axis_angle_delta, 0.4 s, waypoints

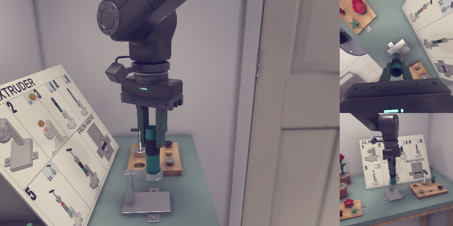R 605 -48 155, 0 0 -100, 99 10 0, 27. Camera 297 324 367, 55 -77 -31, -81 -58 0

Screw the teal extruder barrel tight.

position: 0.0 0.0 -0.1; rotation: 0.00 0.00 -1.00 50.7; gripper: 0.0
